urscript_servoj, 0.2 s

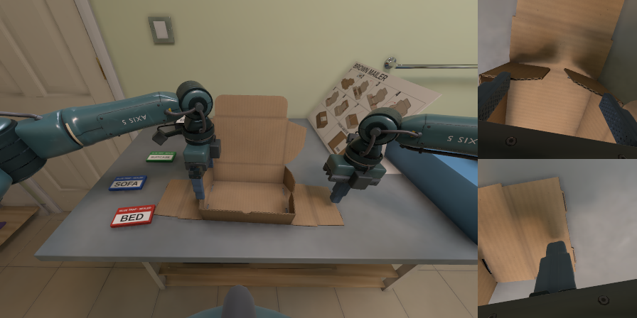R joints 109 57 -115 108 -79 75 -130, 437 -253 40, 0 9 -100, -4 -99 -9, 0. L joints 91 27 -85 93 -89 95 -28, 472 88 78, 0 1 -100, 100 -7 0, 107. Torso joints 295. Base. Head 0 38. Camera 113 0 416, 79 0 -61, 0 -100 0
servoj([1.9092, 0.9923, -2.0077, 1.8849, -1.3751, 1.3061, -2.2775]) # right
rq_move(255) # right
servoj([1.5939, 0.4745, -1.4921, 1.6290, -1.5469, 1.6641, -0.4831]) # left
rq_move(7) # left
set_torso([0.295])
set_base([0.000, 0.000, 0.0000])
set_head([0.0001, 0.6582])

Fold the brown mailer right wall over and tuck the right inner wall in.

servoj([1.9019, 0.9847, -2.0291, 1.8285, -1.4305, 1.3662, -2.3940]) # right
servoj([1.5621, 0.4794, -1.5143, 1.6398, -1.5693, 1.6325, -0.4807]) # left
rq_move(4) # left
set_torso([0.293])
